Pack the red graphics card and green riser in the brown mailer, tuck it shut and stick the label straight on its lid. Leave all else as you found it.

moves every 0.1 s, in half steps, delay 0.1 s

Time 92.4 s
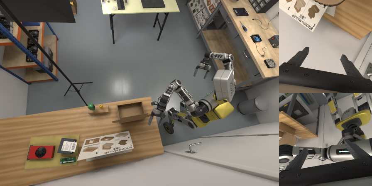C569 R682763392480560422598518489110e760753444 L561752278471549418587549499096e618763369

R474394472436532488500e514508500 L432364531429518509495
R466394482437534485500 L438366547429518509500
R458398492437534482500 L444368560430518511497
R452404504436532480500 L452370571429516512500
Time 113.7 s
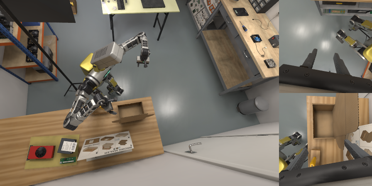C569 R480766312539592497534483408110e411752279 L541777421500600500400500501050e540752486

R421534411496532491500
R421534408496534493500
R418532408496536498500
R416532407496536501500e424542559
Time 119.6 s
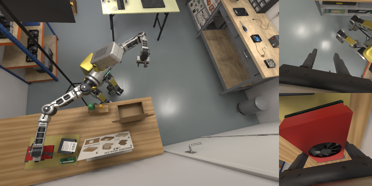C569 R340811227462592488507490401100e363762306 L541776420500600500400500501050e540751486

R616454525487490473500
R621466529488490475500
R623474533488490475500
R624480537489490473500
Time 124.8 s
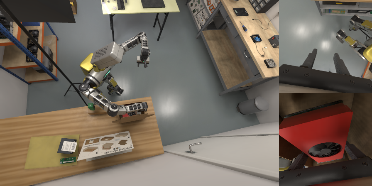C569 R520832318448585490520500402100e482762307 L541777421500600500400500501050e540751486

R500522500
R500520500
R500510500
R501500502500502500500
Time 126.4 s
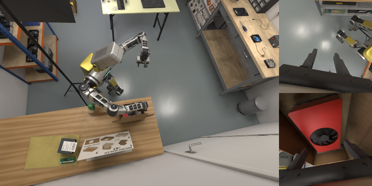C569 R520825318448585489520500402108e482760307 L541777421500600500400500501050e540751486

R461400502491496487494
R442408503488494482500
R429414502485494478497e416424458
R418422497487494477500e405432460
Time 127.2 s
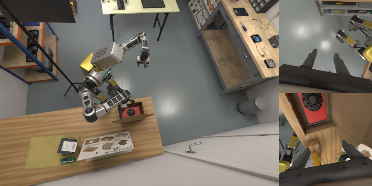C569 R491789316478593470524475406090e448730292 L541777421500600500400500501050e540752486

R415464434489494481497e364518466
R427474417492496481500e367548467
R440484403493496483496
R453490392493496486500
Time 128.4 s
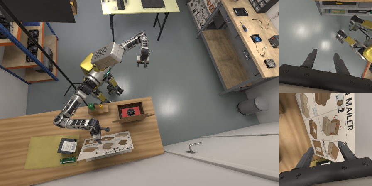C569 R458777251510592463520461410068e391760284 L541777421500600500400500501050e540751486

R431486402506504501497
R421490408505504504500
R415496413506504506500
R409508419507504507500
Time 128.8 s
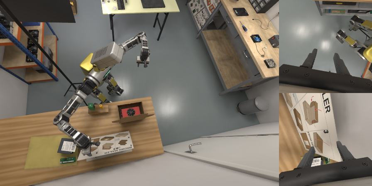C569 R443775231509594467518466408066e389762284 L541777421500600500400500501050e540751486

R406520426509506510500
R405534431511508512500
R407548437509508513500
R409564448510508518500
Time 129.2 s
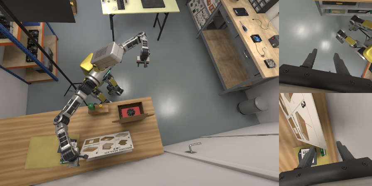C569 R423780216501597475516475405066e390761284 L541777421500600500400500501050e540751486

R410576457511508519500
R417586467512510518500e509498496
R422594478511510519500e512496497
R426598487512510521500e511504495
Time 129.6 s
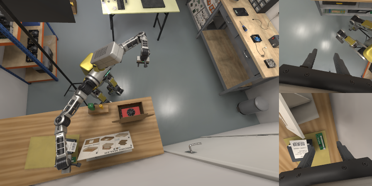C569 R405797207488598484512485402066e392761283 L541776421500600500400500501050e540751486

R429602495513512523500
R437598504512512521500
R449590510509510520500
R460572512508508516500
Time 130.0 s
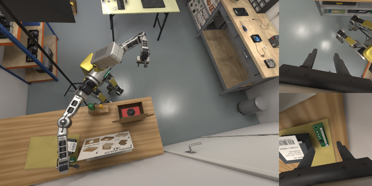C569 R391819207471596495505496400066e396763282 L541777421500600500400500501050e540751486

R472552509505506511500
R484528506502502506500
R494510502501500502500
hold
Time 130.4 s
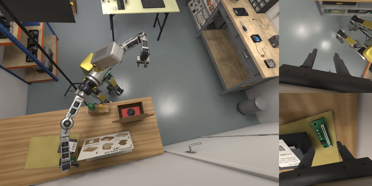C569 R386828209464593499502500400066e399765280 L541777421500600500400500501050e540751486

hold
R502516503500494500492
R502532503500488500490
R499540503500488500500
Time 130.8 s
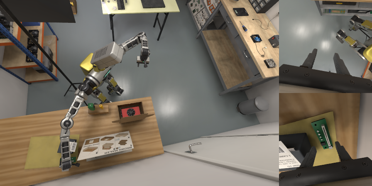C569 R386831209464593498505500400055e398766281 L541777421500600500400500501050e540751486

R499542503500492500500
R501538502
R502530499
R500518500
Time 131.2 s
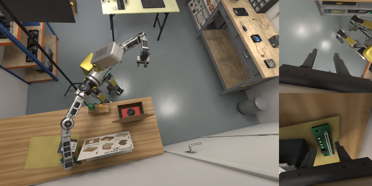C569 R386839210464593496510500400056e398768281 L541777421500600500400500501050e540751486

hold
hold
R500498500500500500460
R500500500500500500460
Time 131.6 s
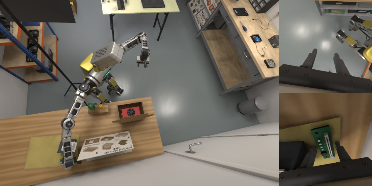C569 R386841210464593496510500400056e399769280 L541777421500600500400500501050e540751486

R500500500500500500460
R500500500500500500490
R500500500500500500490
R500500500500500500490
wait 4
R500474500
R500446500
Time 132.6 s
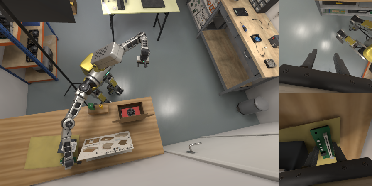C569 R386840210464593496510500401042e399769280 L541777421500600500400500501050e540751486

R501426502499498498500
R502418506497496495500
R507408517493494486500
R513404530487490480500e419528545
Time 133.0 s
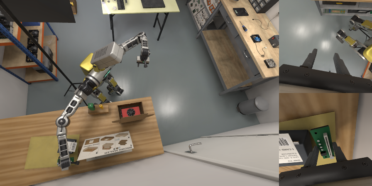C569 R386823210468594494512497401042e391767283 L541777421500600500400500501050e540751486

R522420550484488477500e419536555
R531438568485490478500e428542561
R543460582487490480500e439548560
R557478592488488479500e445538561
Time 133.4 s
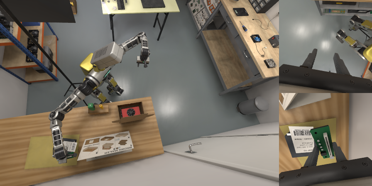C569 R392807222485597480518483403042e374774295 L541777421500600500400500501050e540752486

R568494597489488481500e449520561
R575506594492490484500e460506551
R584514586497492488500e475506534
R591518581499492488500e493506512
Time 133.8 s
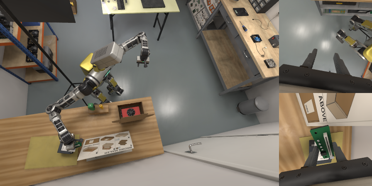C569 R407806243499596471523472407042e363780307 L541777421500600500400500501050e540751486

R594518579502492492500e502504499
R593516577502494496500e510496483
R590512579504494499500e520488469
R587508586507496503500e527482458
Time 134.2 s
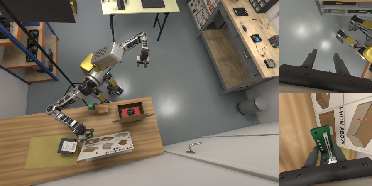C569 R427810259504595470526470408042e363780308 L541777421500600500400500501050e540751486

R582498589508498504500e539474447
R575492594509498506500e553466440
R572488596511500509500
R572484596512500511500
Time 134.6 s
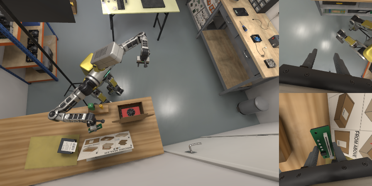C569 R444809279501597475528476407042e372775297 L541777421500600500400500501050e540751486

R574480592512502511500
R575478589513502513500e625432442
R582480582512502514500e638426455
R590484572510504515500
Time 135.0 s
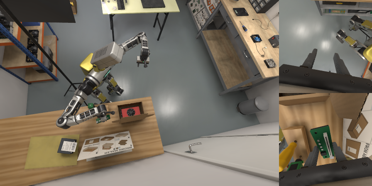C569 R460804298491598482529486405042e395762282 L541777421500600500400500501050e540751486

R597494565510506515500
R601504557509506513500
R605514548508504512500
R609522540506504513500e633486529
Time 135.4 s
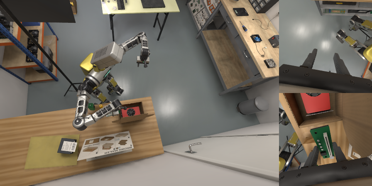C569 R482803311480597488526494404042e427750279 L541777421500600500400500501050e540751486

R609530533503506512500e624496537
R609534525502506511500e617512544
R604538519502504511500e606522549
R601540514501504509500e598524557
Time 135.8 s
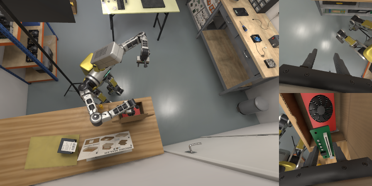C569 R505809317470595492523498403042e455749287 L541777421500600500400500501050e540751486

R584534511500504507500e579524553
R562526506501504504500e558520543
R536516503501502502500
R514508503
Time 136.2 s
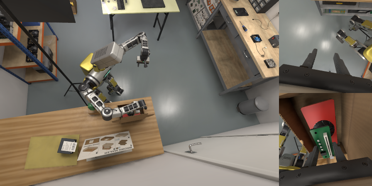C569 R521815318465593493519500402042e472754298 L541777421500600500400500501050e540751486

hold
hold
R502522499
R502542499
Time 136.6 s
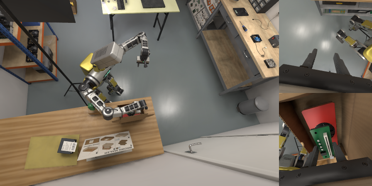C569 R522816319465594493520500402042e474755299 L541777421500600500400500501050e540751486

R502550499
R500548500
R500540500
R500530500
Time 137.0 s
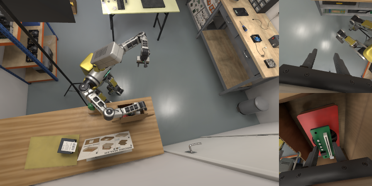C569 R522827318465593493520500402042e475760299 L541777421500600500400500501050e540751486

R502526499
R502522499
R500514500
hold
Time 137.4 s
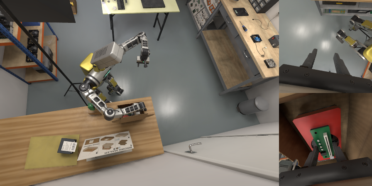C569 R523832318465593493520500402042e475763299 L541777421500600500400500501050e540751486

hold
R500500500500500500518
hold
hold
hold
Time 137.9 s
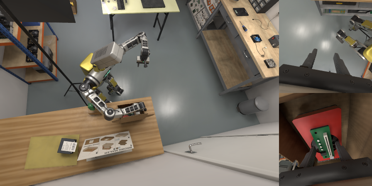C569 R523832318465593493520500402060e476764299 L541777421500600500400500501050e540751486

R500494500
R499474503e497480499
R501448504e498468501
R503422508498494497500e493454500
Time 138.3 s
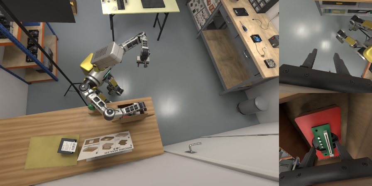C569 R523828319465593493520500402060e475762299 L541777421500600500400500501050e540751486

R509406513497488492497
R517398522492478484500
R525396534489468476497
R530396538489464473500
